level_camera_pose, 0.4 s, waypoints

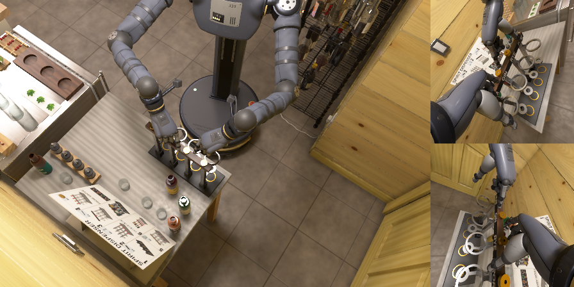R -111 1178 568, 0 100 0, 52 0 -86, 72, tips 15 -12 123, 15 106 124, 6 43 74, -10 40 66, -21 39 60. L 33 1177 525, 0 100 0, 97 0 23, 71, tips 15 12 123, 10 -104 123, 6 -44 74, -10 -40 66, -21 -39 60. Base. Camera 1463, 4 91 42, 100 -4 0
R472794392500600500552500414072t500500500i500500500m500500500r500500500l500500500 L508794381500600500597500523071t500500500i500500500m500500500r500500500l500500500 B500500500

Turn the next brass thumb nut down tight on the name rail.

R474794387500600500552500415073i501500500m500500499l499500499 L507795387500600500597500523071i505499500m500500502r500500501
